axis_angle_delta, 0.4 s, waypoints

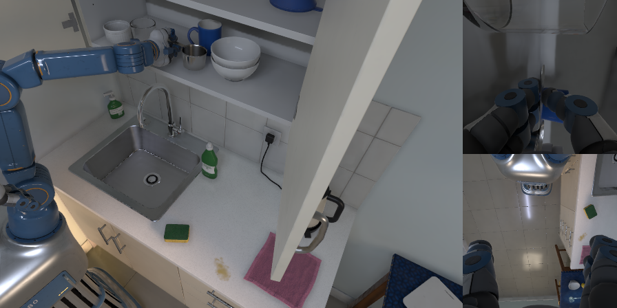R 304 60 593, 0 0 -100, 0 100 0, 115, tips 0 -72 116, 15 70 117, -15 70 117. L 130 715 642, -24 94 -25, -10 23 97, 0, tips 0 13 116, 16 -7 119, -15 -9 120. Camera 806 100 1112, -38 56 -74, 79 60 5

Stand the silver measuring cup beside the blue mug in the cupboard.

left position: 0.0 0.0 0.0; rotation: 0.06 -1.00 0.08 0.1; gripper: 1.0; thumb: 0.0 0.7 0.0; index: 0.0 -0.9 -0.2; middle: 0.0 -0.9 -0.3
